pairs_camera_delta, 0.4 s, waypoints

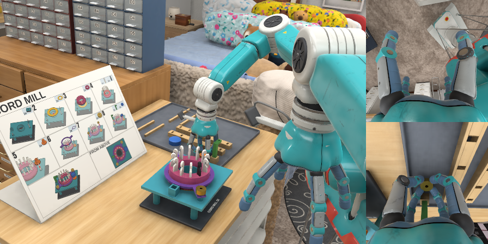R 63 98 1232, -6 89 45, 97 -6 25, 20, tips 0 -17 123, 16 0 122, 0 17 123, -18 0 123. L 160 114 546, -5 90 44, -9 -45 89, 126, tips 0 73 123, 73 0 123, 0 -73 123, -73 0 123. Base. Camera 1380, 5 -90 -44

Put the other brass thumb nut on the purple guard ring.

R: position x=-2 y=-20 z=-17 rotation rx=+0.3 ry=-5.6 rz=-2.9 grip=-15 thumb thumb_x=+0 thumb_y=+9 thumb_z=-4 index index_x=-10 index_y=+0 index_z=-4 middle middle_x=+0 middle_y=-11 middle_z=-5 ring ring_x=+13 ring_y=+0 ring_z=-6 | L: position x=+0 y=+0 z=+0 | base forward=+0 left=+0 turn_left=+0.0
